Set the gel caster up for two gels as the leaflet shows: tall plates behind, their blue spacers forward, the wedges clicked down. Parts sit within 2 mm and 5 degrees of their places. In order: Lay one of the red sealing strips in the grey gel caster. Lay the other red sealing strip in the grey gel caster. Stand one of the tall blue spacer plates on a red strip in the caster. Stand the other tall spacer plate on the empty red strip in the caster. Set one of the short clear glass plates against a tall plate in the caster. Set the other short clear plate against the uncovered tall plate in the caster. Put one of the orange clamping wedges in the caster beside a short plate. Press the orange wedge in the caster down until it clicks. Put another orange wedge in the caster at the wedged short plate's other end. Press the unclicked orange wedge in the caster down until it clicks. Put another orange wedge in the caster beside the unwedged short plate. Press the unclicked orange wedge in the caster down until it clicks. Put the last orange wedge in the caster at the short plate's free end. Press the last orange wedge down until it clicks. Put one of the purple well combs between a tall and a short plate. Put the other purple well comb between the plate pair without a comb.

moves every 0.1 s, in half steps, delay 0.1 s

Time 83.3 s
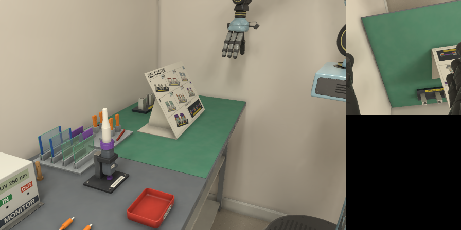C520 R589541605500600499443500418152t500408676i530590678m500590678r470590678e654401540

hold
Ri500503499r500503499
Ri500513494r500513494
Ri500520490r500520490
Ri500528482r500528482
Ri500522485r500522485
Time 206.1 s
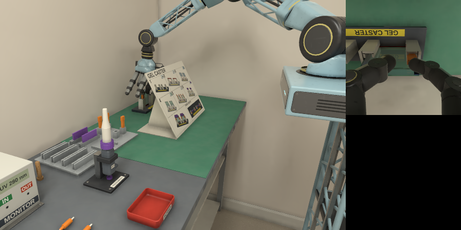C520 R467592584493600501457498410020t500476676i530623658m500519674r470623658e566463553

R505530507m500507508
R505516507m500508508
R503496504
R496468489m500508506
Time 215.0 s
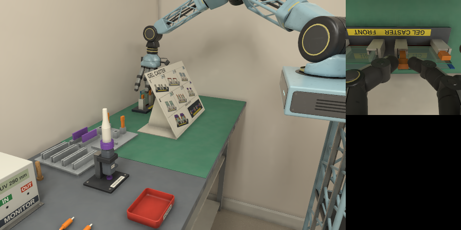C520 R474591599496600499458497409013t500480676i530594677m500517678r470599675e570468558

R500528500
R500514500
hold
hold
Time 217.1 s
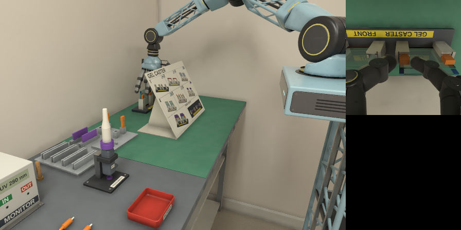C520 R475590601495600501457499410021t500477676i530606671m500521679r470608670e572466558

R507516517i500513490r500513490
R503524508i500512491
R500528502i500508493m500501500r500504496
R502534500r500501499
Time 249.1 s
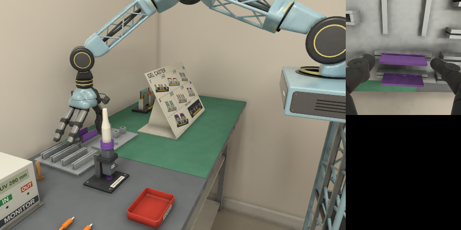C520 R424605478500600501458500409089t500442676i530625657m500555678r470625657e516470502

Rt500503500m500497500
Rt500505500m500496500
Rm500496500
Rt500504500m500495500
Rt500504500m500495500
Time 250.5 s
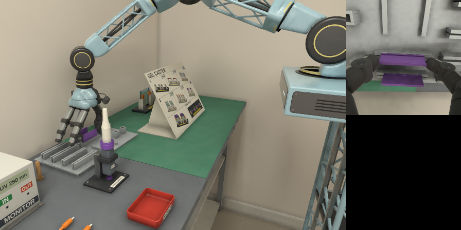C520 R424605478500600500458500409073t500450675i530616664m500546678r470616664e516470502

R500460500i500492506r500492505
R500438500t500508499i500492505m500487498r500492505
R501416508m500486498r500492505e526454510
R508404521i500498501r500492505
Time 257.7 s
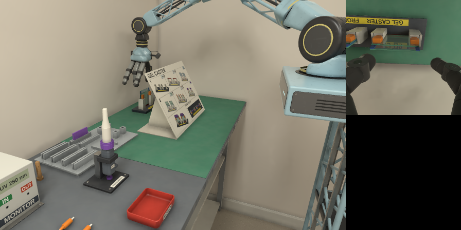C520 R461580582500600501461501408089t500443676i530619662m500555678r470624657e560460548

R446510392498502500500i500503497
R448510392i500506495
R448510390e455498463
R448512392i500505496e455500463
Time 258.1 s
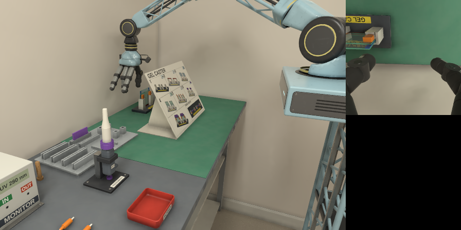C520 R450582560500600500460500409089t500443676i530622660m500555678r470624657e551458540

R448512392i500503497e452502460
R448512392e451502456
R448510390500502500500e451506454
R448510392
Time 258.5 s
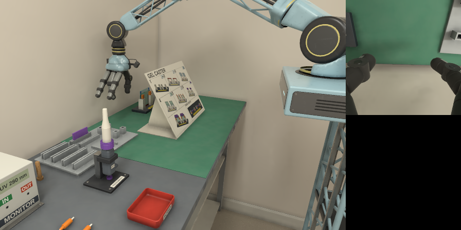C520 R440584538500600500459500409089t500443676i530624657m500555678r470624657e541459531

R448510392
R446512392
R446510390
R448510390
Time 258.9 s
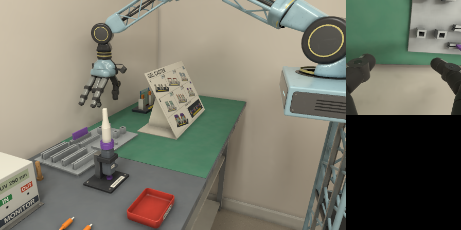C520 R429587516500600500459500409089t500443676i530625657m500555678r470624657e531461520

R448510392e452522446
R448512392500502500500e452528446
R448514394
R449514395
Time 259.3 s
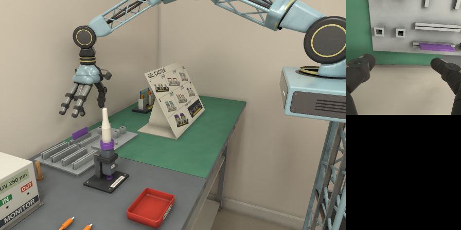C520 R419589494501600500458501409089t500443676i530625657m500555678r470624657e521467508

R460522416
R475532450
R491532481
R499518496498500502500
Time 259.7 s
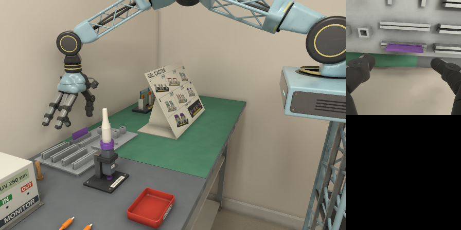C520 R413595482501600501458501409089t500443676i530625657m500555678r470624657e514473500

hold
hold
hold
R500512500
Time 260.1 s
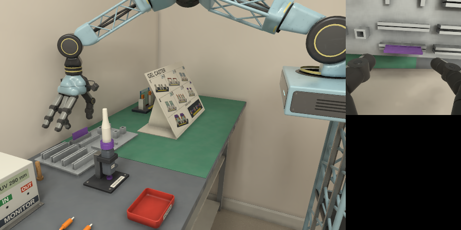C520 R413595482500600500458500409089t500443676i530625657m500555678r470624657e515472501

R500524500
R500538498
R498542498502502498500
R500538498
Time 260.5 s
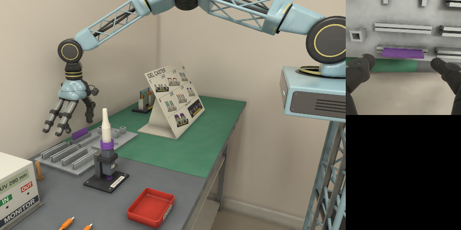C520 R413601482501600500457500410089t500443676i530625657m500555678r470624657e513477500

R500528500500500500500
R502516502
R500504502
hold
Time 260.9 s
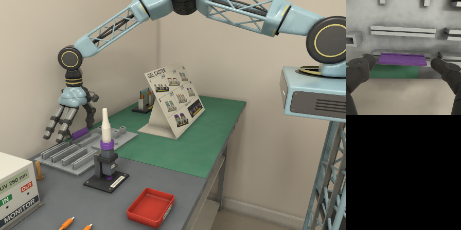C520 R413605482501600500457500410089t500443676i530625657m500555678r470624657e512479500

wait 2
Rt500503500m500497500
Rt500504500m500495500
hold
Rt500504500m500495500
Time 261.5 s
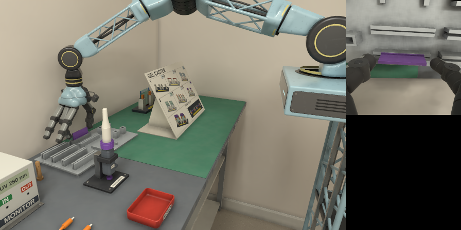C520 R413605482501600500457500410084t500445676i530625657m500552678r470624657e512479500

Rt500504500m500495500
Rt500504500m500495500
Rt500504500m500495500
Rt500500499m500499500
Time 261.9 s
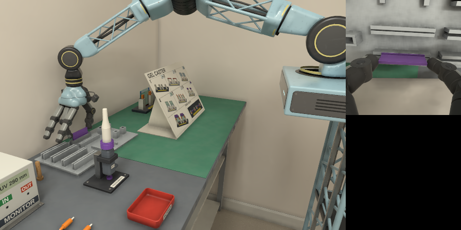C520 R413605482501600500457500410076t500448676i530625657m500548678r470624657e512479500

Rt500503499i500498502m500495499r500499501
Rt500506499i500493506m500490498r500493506
Rt500508499m500487498
Ri500492506m500489499r500492506
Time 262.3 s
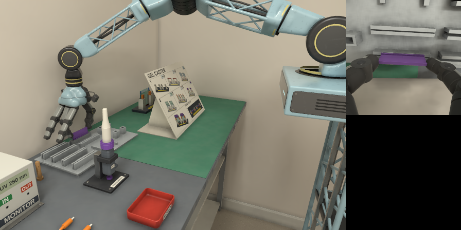C520 R413605482501600500457500410073t500449676i530620661m500546678r470620661e512479500

R500494500t500510500i500492506m500488499r500492506
R500482500i500492506r500492506
R506466511i500492505r500492505
R515454528t500508499i500492505m500487498r500492505e522466522
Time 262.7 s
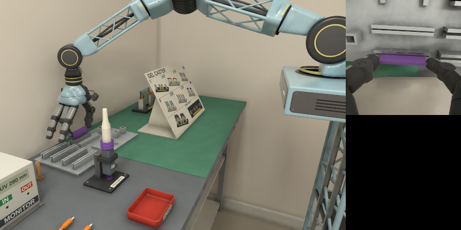C520 R413602482500600500457500409073t500450676i530611668m500547678r470611668e513477500

R528454556i500492505m500486498r500492505e534462541
R541462582i500492505r500492505e543462555
R550472599i500492505r500492505e548464564
R553474604500498498500
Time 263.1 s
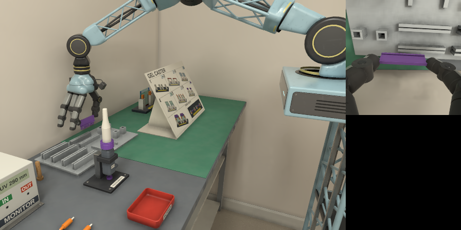C520 R420594497500600500457500409073t500450676i530601674m500546678r470601674e521469510

R553476604
R551476605
R553476604i500500499
R553476604500498500500
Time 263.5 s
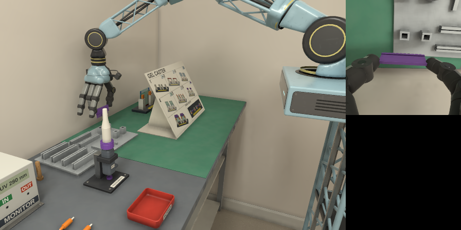C520 R429590515501600500458500409073t500450676i530598676m500546678r470598676e528464519

R551476603e555482555
R551476603i500497501r500500499
R551474605500500498500
R553474604
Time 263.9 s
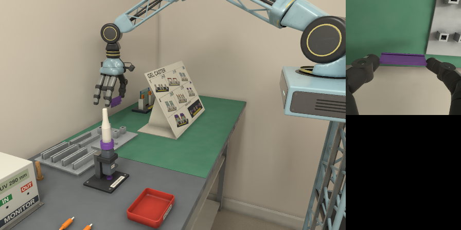C520 R441585539500600500459500409073t500450676i530596676m500546678r470597675e542459532

R553476602500498498500r500497501
R551476605
R551476605e550498542
R551476603e550502542
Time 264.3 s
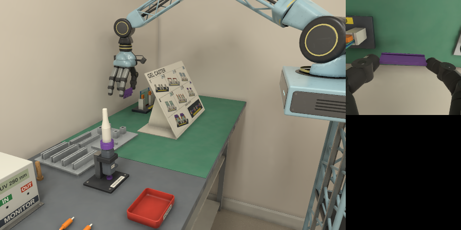C520 R451580560501600500460500408073t500450676i530595676m500546678r470595676e552457540

R553476602
R551476603500498500500
R550478599
R547484591
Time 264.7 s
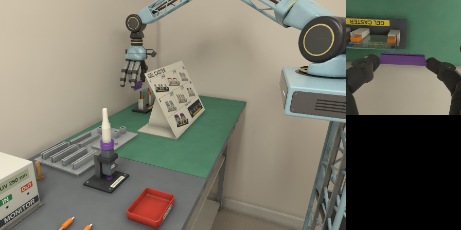C520 R462575580501600499461500408073t500450676i530595676m500546678r470595676e561458547

R535498571
R520518541
R509526517
R503516504
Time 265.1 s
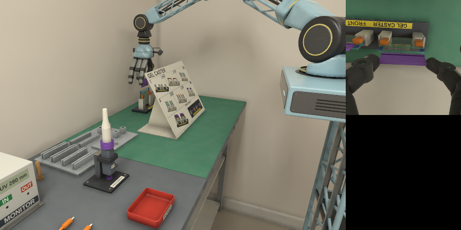C520 R467577590501600499461500408073t500450676i530595676m500546678r470595676e564461550

hold
hold
hold
R500510500500498498500m500488498
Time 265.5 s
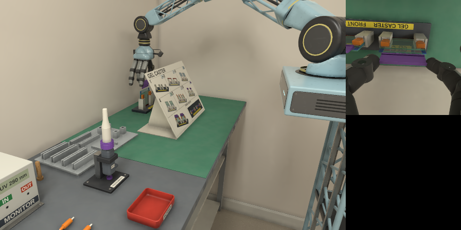C520 R467578590501600500461500408073t500450676i530595676m500546678r470595676e564461550

R500520502t500506500m500490499
R498524502t500505500i500501500m500491499r500501500
R496520503t500504500i500503499m500492499r500503499
R498518500i500505498r500505498
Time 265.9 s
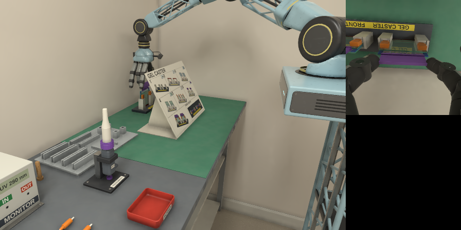C520 R467582591502600499462500408074t500450676i530596676m500547678r470596676e562463551

R500520498t500504500i500506497m500493500r500506497
R500522498i500507496m500494500r500507496
R502518498i500506496r500507496e499512506
R502512500i500506497m500495499r500506497e501510506
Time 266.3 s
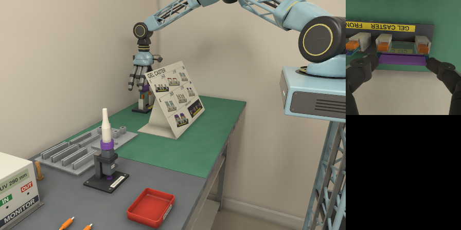C520 R466586590502600499462500408074t500449676i530603672m500546678r470603672e562466552

Ri500504498r500505497e501506504
Rt500504499i500503498
hold
Ri500502499r500502499
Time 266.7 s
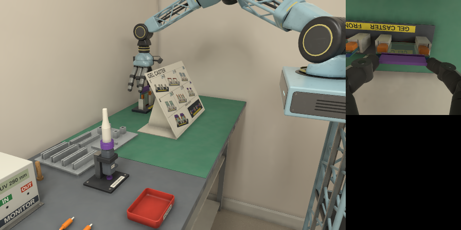C520 R467586590502600499462500408074t500449676i530608669m500547678r470608669e562466552

Rt500502500i500501500m500497500r500501500
Rt500500501i500499501m500500501r500499501
Rt500499500m500501500r500498501
hold
Rt500499500m500501500
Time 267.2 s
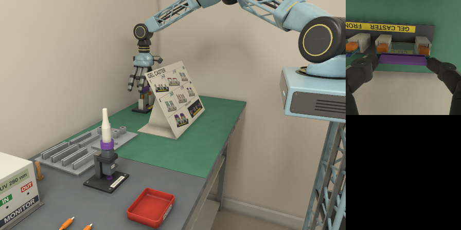C520 R467586591502600499462500408076t500448676i530607670m500548678r470607670e562466552

Rt500499500m500502500
Rt500495500i500501499m500506500r500501499
Rt500493500i500509494m500510500r500509494
Rt500495500i500513491m500510500r500513491
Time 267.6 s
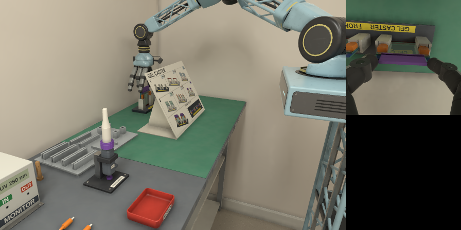C520 R467586591502600499462500408085t500445676i530609669m500553678r470609669e562466552

Rt500498500i500513490m500505500r500512491
Ri500509493m500499500r500509493
Ri500505495m500498500r500506495
R500492500i500503497
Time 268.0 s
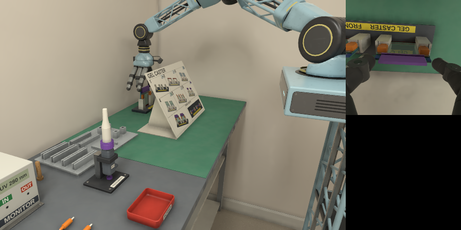C520 R467586591502600499462500408091t500442676i530623659m500557678r470622659e562466552

R500478500
R500458500i500505496r500501499
R502438502i500505496
R509430517
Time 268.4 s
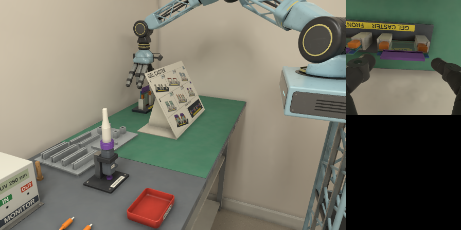C520 R467579591502600499462500408090t500443676i530622659m500556678r470624657e563462551

R521434537
R528446556
R532458565
R529470558
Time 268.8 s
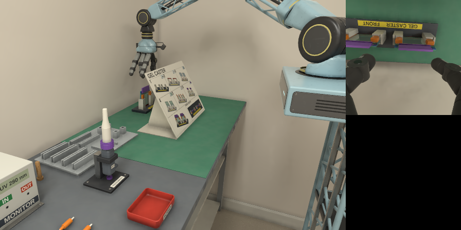C520 R472567600502600499462500408090t500443676i530624657m500556678r470624657e568459552

R524480544e513510516
R513488526
R506496511
hold
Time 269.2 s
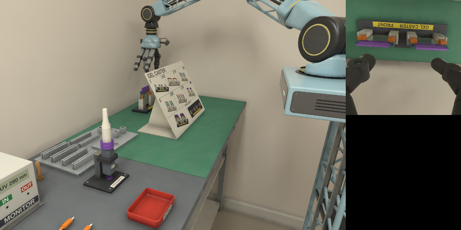C520 R475565607502600499462500408090t500443676i530624657m500556678r470624657e570460554

hold
hold
hold
hold
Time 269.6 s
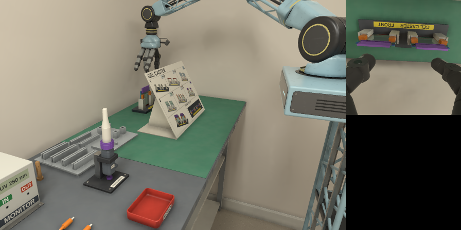C520 R475565607502600499462500408090t500443676i530624657m500556678r470624657e570460553

hold
hold
hold
hold
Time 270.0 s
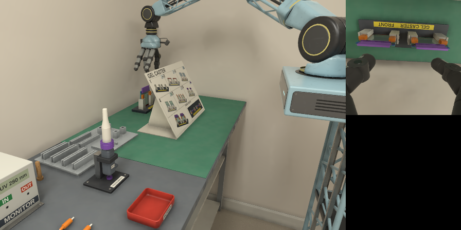C520 R475565607502600499462500408090t500443676i530624657m500556678r470624657e570460553

done
